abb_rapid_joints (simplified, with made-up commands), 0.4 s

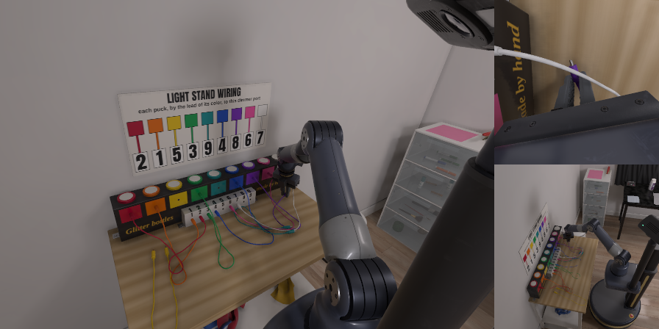R joints 26 64 56 -10 52 47, 611 -299 38, 8 -19 -98, -92 -39 0, 12. Torso joints 445. Base. Camera -84 386 712, 73 -49 -49, -53 -85 5
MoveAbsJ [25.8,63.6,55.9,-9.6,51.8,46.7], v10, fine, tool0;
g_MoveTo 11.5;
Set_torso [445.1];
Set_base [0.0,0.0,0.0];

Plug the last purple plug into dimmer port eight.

MoveAbsJ [26.4,54.1,58.3,-5.3,56.7,26.5], v300, fine, tool0;
g_MoveTo 0.4;
Set_base [0.1,0.0,0.0];
